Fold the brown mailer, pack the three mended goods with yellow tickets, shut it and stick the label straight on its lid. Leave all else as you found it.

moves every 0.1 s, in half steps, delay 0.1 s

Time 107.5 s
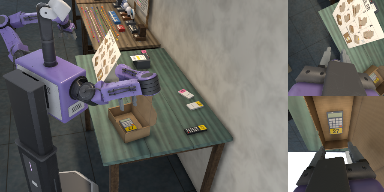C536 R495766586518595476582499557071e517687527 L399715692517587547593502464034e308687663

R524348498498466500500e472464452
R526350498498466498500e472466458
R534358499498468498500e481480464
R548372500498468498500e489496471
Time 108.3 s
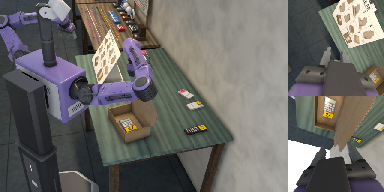C536 R511727585525595484556499583071e511683513 L398715692517587547593501464034e308687663

R652476496498468498500
R654480496500468498500
R652482496500468498500
R648490497500468498500
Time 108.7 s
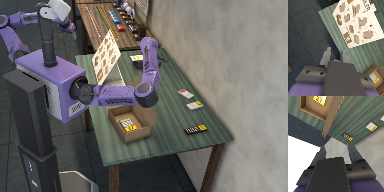C536 R535723585527595488540500592071e513690511 L399715692517587547593502464034e308687663

R636518498500466498500
R622552497500466498500
R608586498500466498500
R598610497500466496500
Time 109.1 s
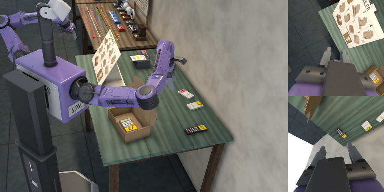C536 R556726585529596493523500597071e515694512 L398715692517587547593502464034e308687663

R592622498502466496500
R590626498502466498500
R588628498502466498500
R588628498502466498500
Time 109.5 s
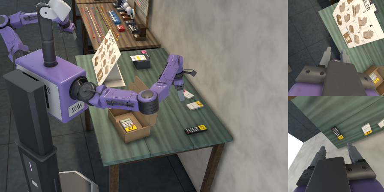C536 R570745585530595498505500600071e516700511 L399715692517587547593502464034e308687663

R588628498502466498500
R588626498502466498500
R590628498502466498500
R588626498502466498500e517530555
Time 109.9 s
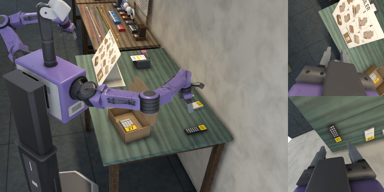C536 R584765585529595504487500599071e518703515 L399715692517587547593502464034e308687663

R588628498502468498500
R584622496502468496500
R562588498
R536550499500486496500
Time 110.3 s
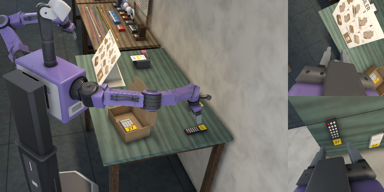C536 R598785584528595509470500595071e520708525 L399715692517587547593502464034e308687663

hold
R504504498500498498500
R500500498
hold
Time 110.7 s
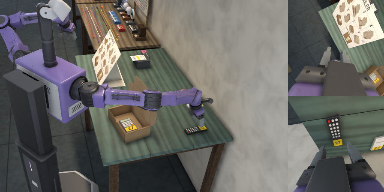C536 R601789584529595510466500594071e521711530 L398715692517587547593502464034e308687663

R502518504500498500500
R505548510500494500500
R505574512500492500500
R503582512
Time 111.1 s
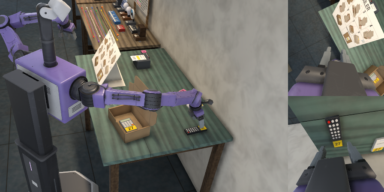C536 R601792585529595511464500593071e521712531 L398715692517587547593502464034e308687663

R503574506
R500560502
R500542500
R500524500
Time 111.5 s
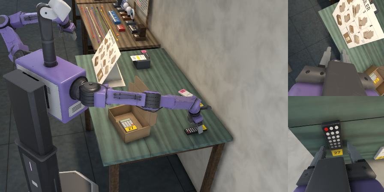C536 R601804586529595511463500593071e521717537 L399715692517587547593502464034e308687663

hold
hold
hold
R500500500500500500492
hold
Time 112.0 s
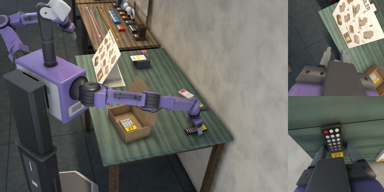C536 R601806586529595512463500593071e521719539 L399715692517587547593502464034e308687663

R498500500500500500492
hold
R500500500500500500492
hold
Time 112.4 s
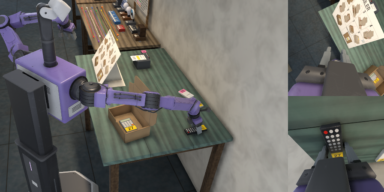C536 R601806586529595512463500593056e521719539 L399715692517587547593502464034e308687663

R500500500500500500492
hold
R500500500500500500492
hold
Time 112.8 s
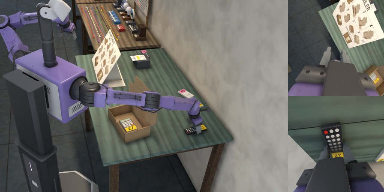C536 R601806586529595512463500593044e521719539 L398715692517587547593502464034e308687663

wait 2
R496470500
R490440499500502500500
R474406498500510500500
R454390498500518500500e497442420
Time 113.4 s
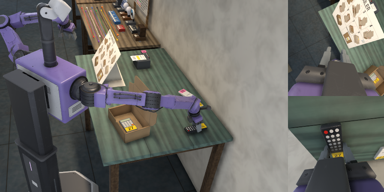C536 R601801586529595512463500593044e521717537 L399715692517587547593502464034e308687663

R436382498500526500500e492448414
R426376499500530500500
R422374501500532500500
R420374499500532502500
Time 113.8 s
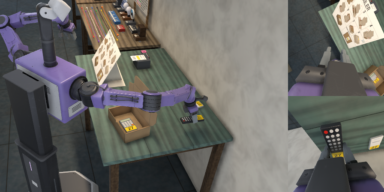C536 R591783586531595508476500597044e520708524 L399715692517587547593502464034e308687663

R420376499498532502500
R420376499498532502500
R420376499498532502500
R420374499498532500500
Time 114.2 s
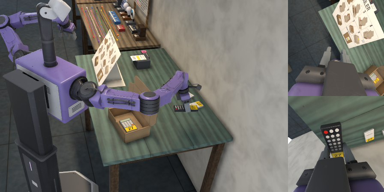C536 R578763586531595503493499600044e517704514 L399715692517587547593502464034e308687663

R418374499498532500500
R418374499498532500500
R418374499498532502500
R418378499498532502500
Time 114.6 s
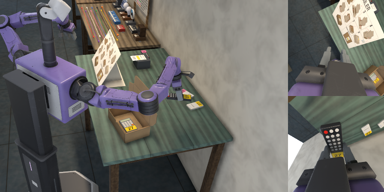C536 R566744586532595497510499599044e516701511 L399715692517587547593502464034e308687663

R411390498498532502500e495464507
R401410499498532500500
R383440498498532500500
R369466500500532500500
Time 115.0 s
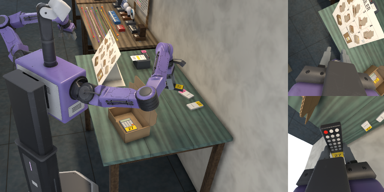C536 R551727586530595492527499596044e515695511 L399715692517587547593502464034e308687663

R357486499500532502500
R353496497498532502500
R351500497498532502500
R351502497498532502500
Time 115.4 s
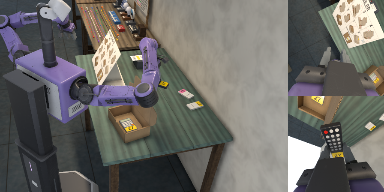C536 R529724586529595487543499590044e513690510 L399715692517587547593502464034e308687663

R355506497498532502500e482440520
R365518498498532502500e490454525
R391548498500532504500e503484530
R422584499500532504500e513506531
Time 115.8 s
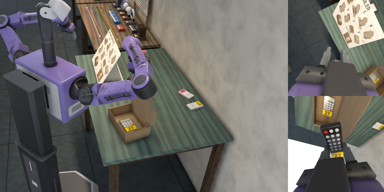C536 R507725586527595482558499581044e510681513 L398715692517587547593502464034e308687663

R448616499500532504500e521524528
R466634499500532502500
R472642499500532502500
R474644500500532500500
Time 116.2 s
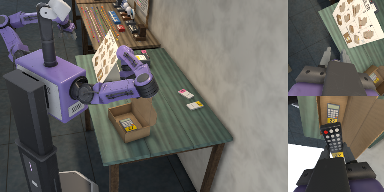C536 R499743586522595478572500570044e513682518 L399715692517587547593502464034e308687663

R474646500502530502500
R476646500502530500500
R476648500502530502500
R478640498502530502500e519542557
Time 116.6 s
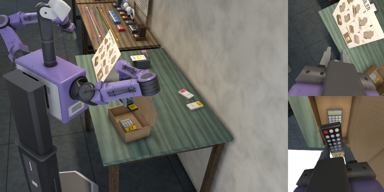C536 R495766586518595474583500556044e516687526 L398715692517587547593502464034e308687663

R484602499502522502500e514536543
R490558499
hold
hold
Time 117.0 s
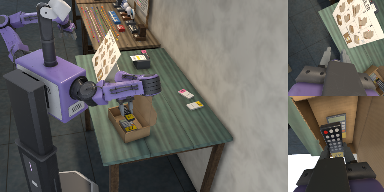C536 R493781586514595473589500547044e519692533 L399715692517587547593502464034e308686663

hold
hold
R509536505
R517572509
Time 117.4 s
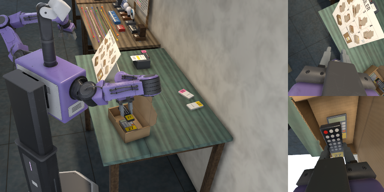C536 R492782586514595473589500546044e519692533 L399715692517587547593502464034e308686663

R521600512e510544541
R523600512e508548541
R517584509e507542530
R509562505e504534522
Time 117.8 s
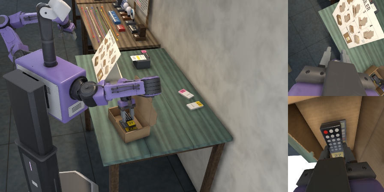C536 R496796587514595472589500546044e520697539 L399715692517587547593502464034e308687663

R502538502e501522514
R500518502502500500517
hold
hold
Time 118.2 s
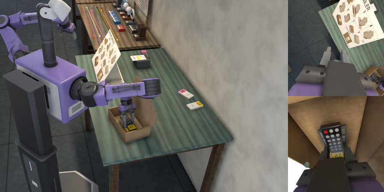C536 R496803588514595473589500546060e520702542 L398715692517587547593502464034e308687663

hold
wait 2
R498468498
R493432495500500500523
R485394491500502500500e492452457
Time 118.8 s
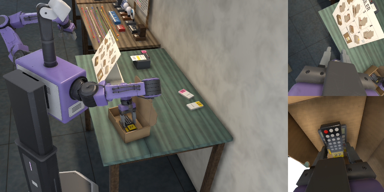C536 R496801588514595473589500546061e520701542 L399715692517587547593502464034e308687663

R477372486500504498500e491448445
R481360486504514498500
R491352489506524495500
R503350492510534495500
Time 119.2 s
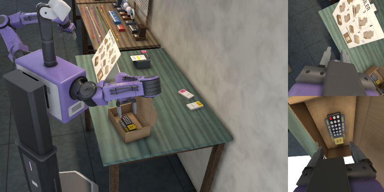C536 R493781586514596474590498543084e519694533 L398715692517587547593502464034e308687663

R510348495510536495500e473454428
R512346495510538495500e470458436
R512346497510538495500e471460442
R512344497510538495500e472464452
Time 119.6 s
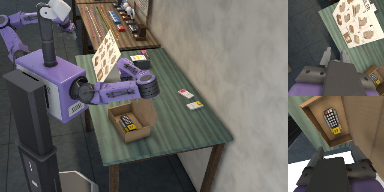C536 R495757585512597478597494524084e515686521 L399715692517587547593502464034e308687663

R514348497510538495500e476474462
R524358494510538495500e487494469
R541378490511538493500e495512472
R575416483511538493500e503538470
